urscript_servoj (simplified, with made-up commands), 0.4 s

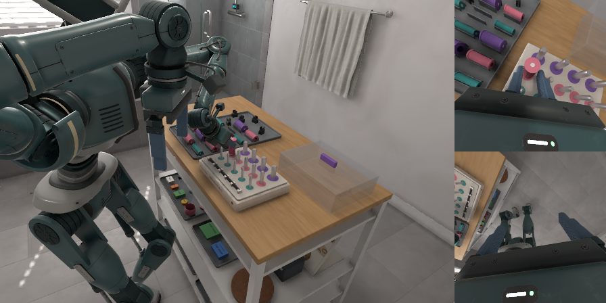R joints 147 52 -115 112 -51 98 -125, 349 -227 379, 0 0 -100, 0 -100 0, 110. L joints 102 37 -127 132 55 -102 153, 386 264 108, 41 58 -70, 82 -57 0, 28. Torso joints 407. Base. Camera 518 -667 662, -12 84 -53, 98 18 5
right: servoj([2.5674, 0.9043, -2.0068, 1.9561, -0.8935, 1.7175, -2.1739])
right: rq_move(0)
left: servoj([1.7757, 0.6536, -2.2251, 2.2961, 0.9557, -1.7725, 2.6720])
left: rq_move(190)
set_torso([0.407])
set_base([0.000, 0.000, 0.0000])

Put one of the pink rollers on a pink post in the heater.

right: servoj([2.5665, 0.9028, -2.0071, 1.9551, -0.8937, 1.7170, -2.1739])
left: servoj([1.7540, 0.6478, -2.2339, 2.2834, 0.9355, -1.7659, 2.6799])
left: rq_move(255)
set_base([0.000, 0.000, 0.0003])
